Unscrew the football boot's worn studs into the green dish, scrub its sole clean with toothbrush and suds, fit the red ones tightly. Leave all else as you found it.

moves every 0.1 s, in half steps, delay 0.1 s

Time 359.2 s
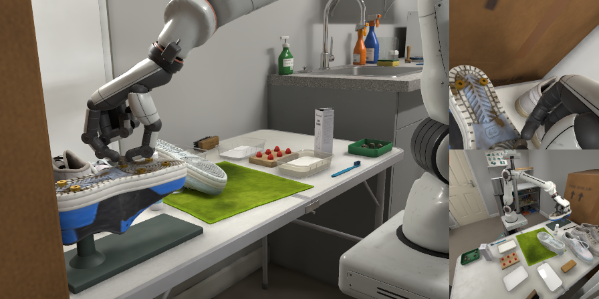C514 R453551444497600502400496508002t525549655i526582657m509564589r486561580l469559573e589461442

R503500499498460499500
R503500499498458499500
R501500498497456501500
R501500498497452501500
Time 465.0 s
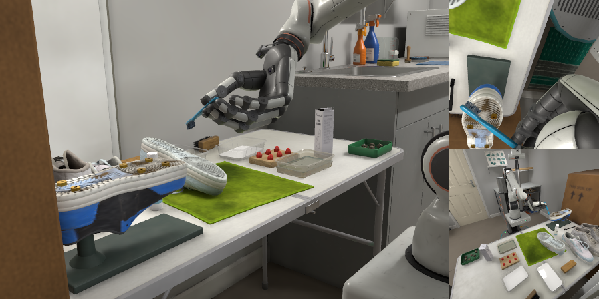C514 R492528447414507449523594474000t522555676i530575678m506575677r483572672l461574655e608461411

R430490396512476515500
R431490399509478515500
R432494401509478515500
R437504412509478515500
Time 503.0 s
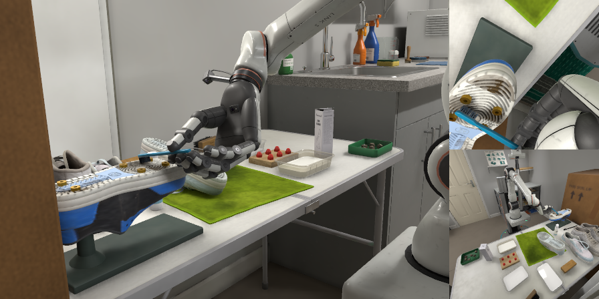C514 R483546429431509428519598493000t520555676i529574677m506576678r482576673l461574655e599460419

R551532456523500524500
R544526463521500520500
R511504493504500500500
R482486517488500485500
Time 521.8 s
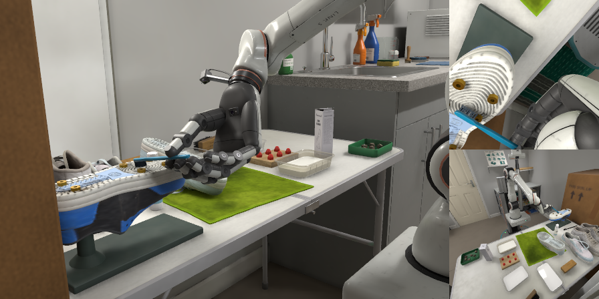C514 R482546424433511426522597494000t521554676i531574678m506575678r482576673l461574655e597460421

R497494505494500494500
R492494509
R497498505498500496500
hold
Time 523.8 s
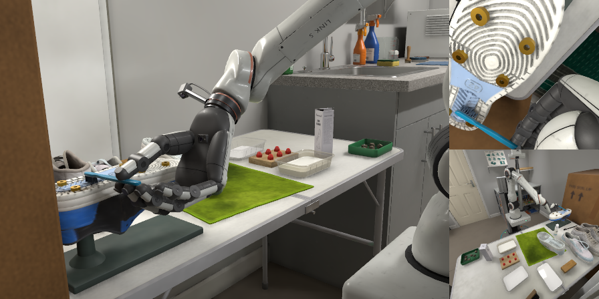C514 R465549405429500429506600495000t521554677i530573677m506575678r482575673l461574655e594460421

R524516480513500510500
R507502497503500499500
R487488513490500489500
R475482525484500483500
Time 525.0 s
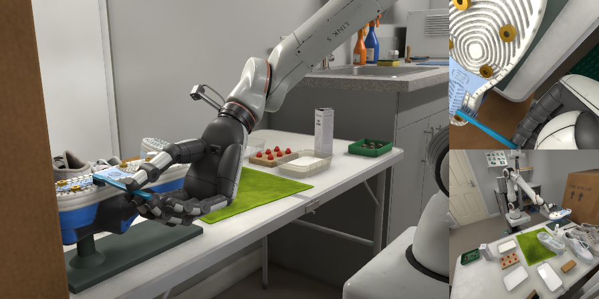C514 R467551403429500429502600498000t521554676i530574677m506575678r482575673l461574655e598460420

R477482526484500483500
R485488517490500489500
hold
hold
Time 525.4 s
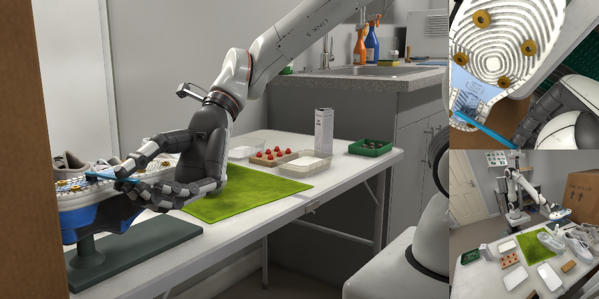C514 R464548406429501429509599492000t521554676i530573677m506575678r482575673l461574655e593460421

hold
R502456501
R498418499499500497500t507544478i497475487m501492495r501491496
R488432485506498490500
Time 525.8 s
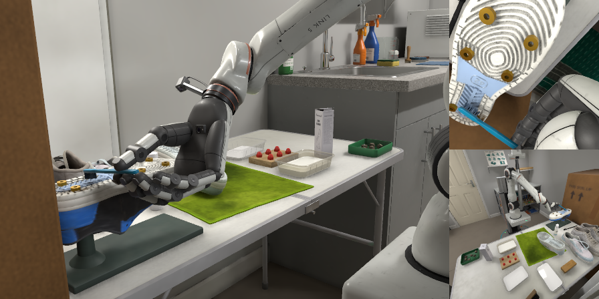C514 R464540406429501430510599492000t522555676i531575678m506574677r483573672l461574655e597460420

R476476474514496485500i497472486
R479520480511496490500
R493548493
R502552501
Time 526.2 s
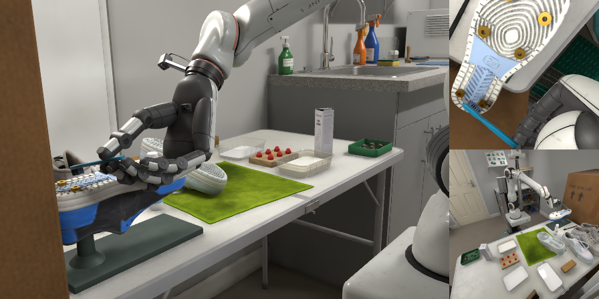C514 R460541402431512429517598499000t523555676i529576678m506574677r483571671l461574655e595460420

R506538501
R514530492506502506500
R523524481512502512500t506543479i499474487m500492496r502491496
R532520475513500513500
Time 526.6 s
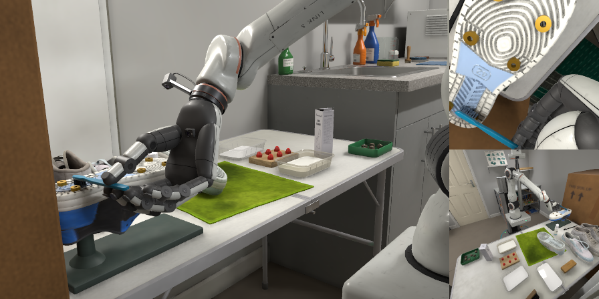C514 R461549401430511429513599502000t521554676i529574677m506575677r482576673l461574655e593460421

R527516479513500510500
R508502495503500499500
R487488513490500489500
R474482526484500483500
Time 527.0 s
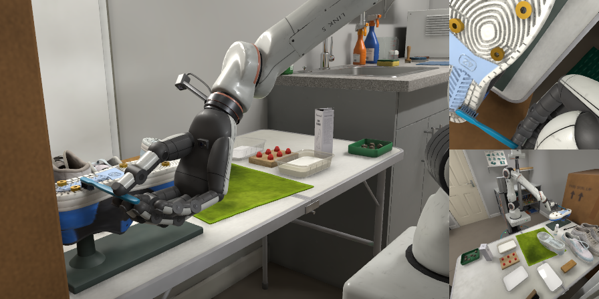C514 R464551398430511430508599508000t521555676i529574677m506575677r483575673l461574655e599460419

R477484526484500483500
R496498507496500495500
R516512486506500509500
R527516475512500515500
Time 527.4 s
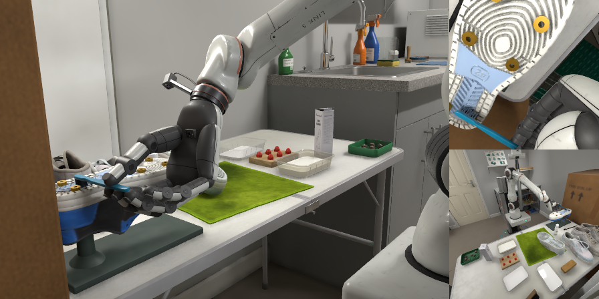C514 R462549401431511429513599503000t521554676i529574677m506575677r483576673l461574655e593460421

R527516479512500512500
R509502496502500501500
R488488516490500489500
R474482526485500482500
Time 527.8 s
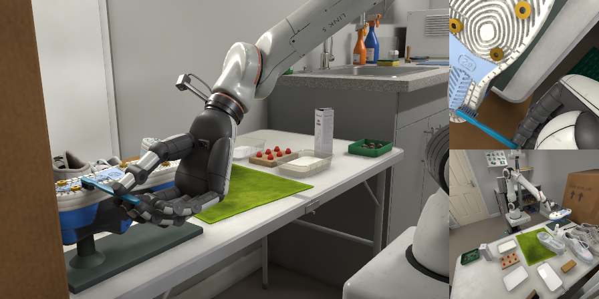C514 R465551398430510430507599508000t521555676i529574677m506575677r483575673l461574655e599460419

R473482528483500482500
R484488518488500488500
hold
hold
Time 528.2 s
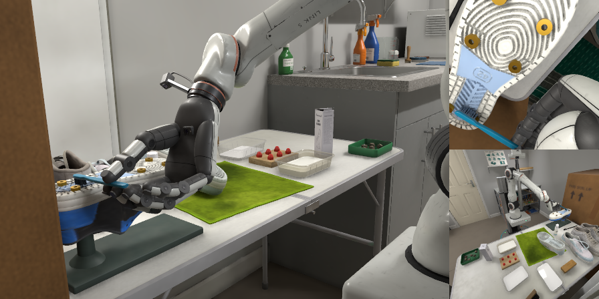C514 R460548402431511429517599500000t521554676i529574677m506575677r483576673l461574655e592460421

hold
R499456502
R495420497497500501500
R475440475494500510500
R456492457490500517500
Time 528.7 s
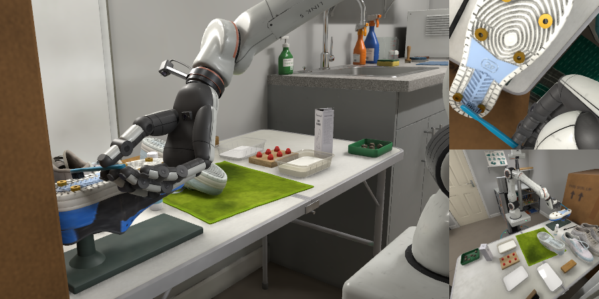C514 R460540402431510429516599499000t522555676i530576678m506574677r483572672l461574655e595460420

R466534467490500513500
R489554491
R499548506497502501500
R493530512495502497500
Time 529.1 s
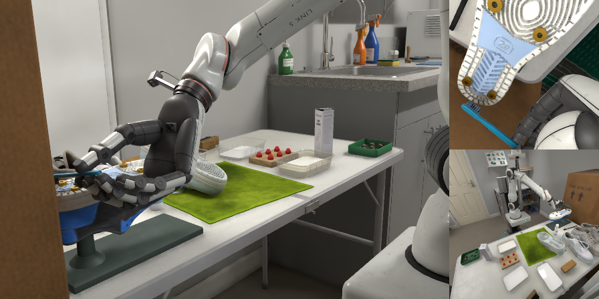C514 R453545396430501428508599493000t522555676i529575678m506574677r483572672l461574655e587461422

R482506522488500488500
R476492527486500484500
R500500504499500497500
R530520474514500516500
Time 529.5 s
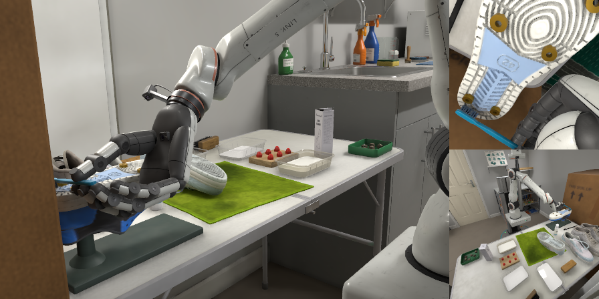C514 R449546400430501429514598487000t521554676i529574677m506575677r483575673l461574655e582462424

R548530457520500522500
R544528463519502519500
R510504495503502502500
R477482526484500483500
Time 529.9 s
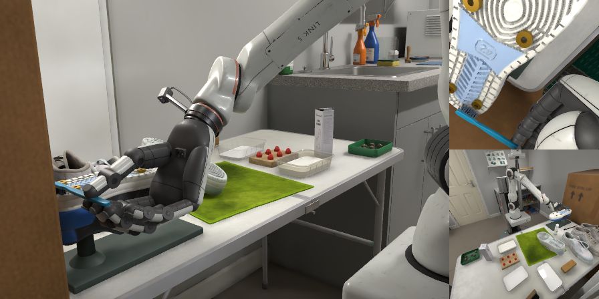C514 R457551393430500429500600500000t521555676i529574677m506575677r483575673l461574655e590461421

R458472542476498474500
R460474539478498475500
R492496509494500494500
R529518476512500515500
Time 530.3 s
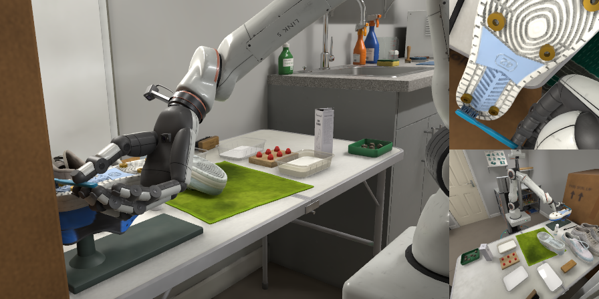C514 R449546400430501429514598488000t521554676i529574677m506575677r483575673l461574655e582462423

R548528457520500522500
R544526463519500519500
R510506495503500502500
R477482526484500483500
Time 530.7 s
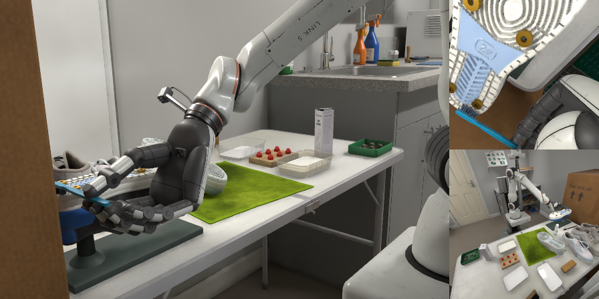C514 R457551393430500428500600501000t521555676i530574677m506575677r483575673l461574655e590461421

R457470544476500474500
R459472540478500475500
R492496509494500494500
R528518477510500514500
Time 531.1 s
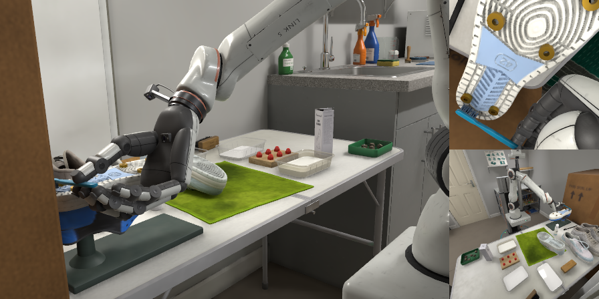C514 R450546399430501429513598488000t521555676i529574677m506575677r483575673l461574655e582462423

R547528458520500522500
R544526463519500519500
R511506493503500502500
R479484522486500484500
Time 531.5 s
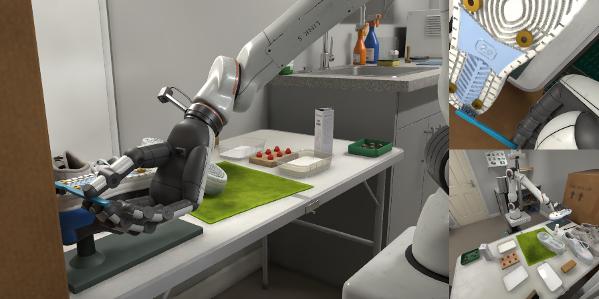C514 R457551393430500429500600500000t521555676i529574677m506575677r483575673l461574655e590461421

R477486526486500484500
hold
R501498503
hold
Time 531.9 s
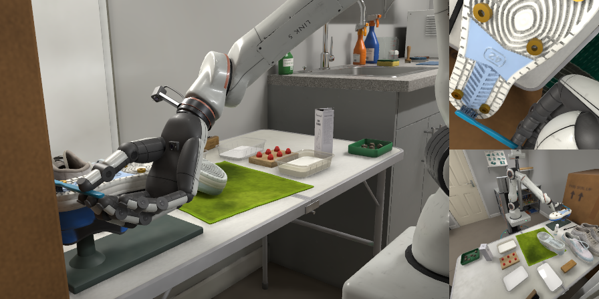C514 R453549396430501429506600494000t521554676i529574677m506575677r483575673l461574655e586461422

R502494501
R502468501
R506442506498500496500
R528432531504498490500
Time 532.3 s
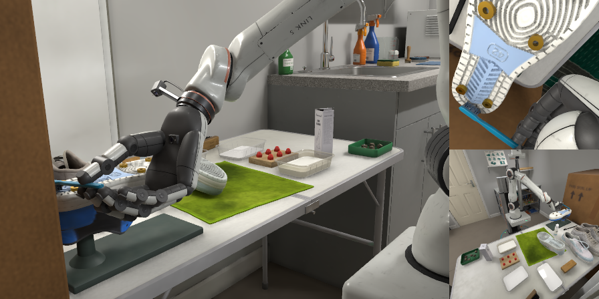C514 R454545396430501429507600494000t522555676i530575678m506575677r483572672l461574655e588461422

R551434558509496485500t506543479m501494497
R571448579512496481500
R579464586512496477500
R577474585512494477500
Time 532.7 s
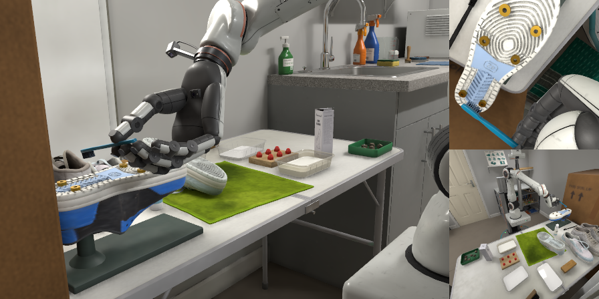C514 R466534409432514428519598501000t523555676i529576678m507574677r483572672l461574655e599460419

R564478572512494481500
R538488542
R514494516502498497500
hold
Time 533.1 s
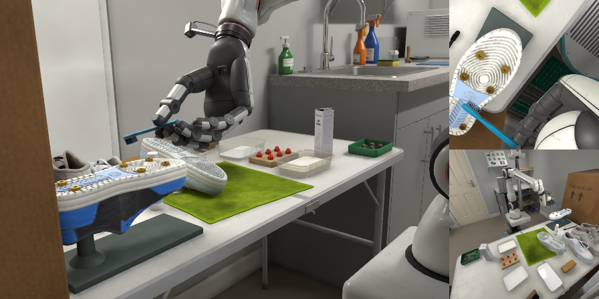C514 R478531421436526428530595507000t523555676i529576678m507574677r483571671l461574655e603460417

hold
R499502506520494487500t505540481i498474488m500495498r500495497
R496504510538488472500t503534486i498477490m500497499r500496498
R492504509551484463500t502527490i498481492m499499500r500497499
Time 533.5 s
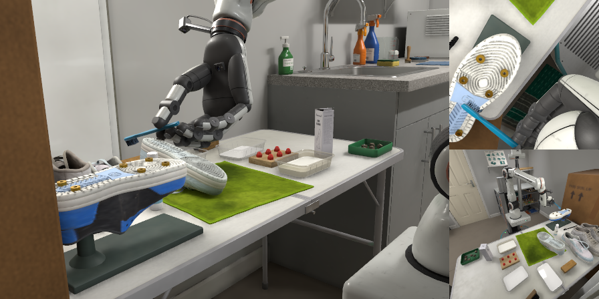C514 R478531422440537429536591518000t523555676i530576678m507575677r483571671l461574655e602460418

R489506510556484459500t502519494i500484494m499500501r501498499
R486508510560486460500t502513496i503488496m500501501r500499500
R486512508560488460500t501511496i501489496r500499500
R487512506560488460500t500509497i500491497r500499500
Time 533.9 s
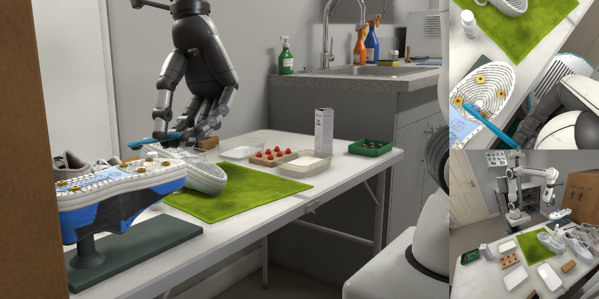C514 R477535426465578449556561556000t522555677i529577678m506576678r483572672l461574655e589461421

R488514504559488461500t500508497m500500499
R489516503560490464500i500493497m500498498
R489518503556492466500t500507498m500499499
R490516501551494470500i500494498r500499500
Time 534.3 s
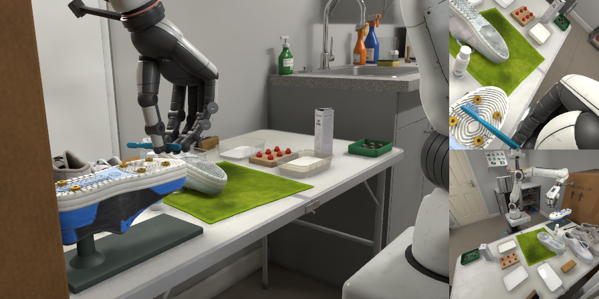C514 R476539429494599487562514577001t522553677i529576678m506575677r483572672l461574655e569466417

R493516500544496475500
R496512500528498485500t500507498i500495498
hold
hold
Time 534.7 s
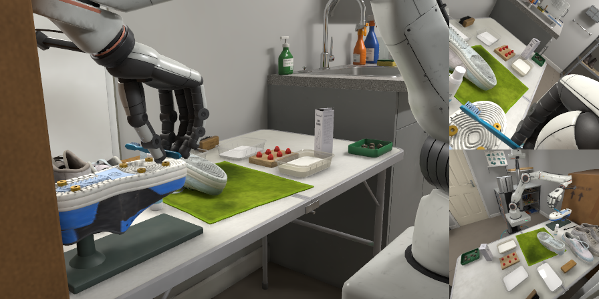C514 R475542430509599513560484579002t522553677i530576678m506576677r482573673l461574655e554473411

hold
R504512500
R504524500501502503500
R502528501
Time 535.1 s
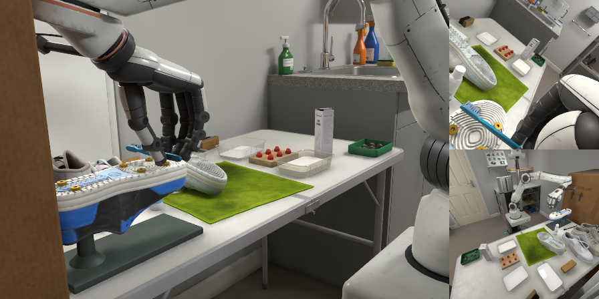C514 R475544430509599513560484579002t522553677i530576678m506576677r482573673l461574655e554473411

R502522501
R502516501
R502510501500502500500
R502504501
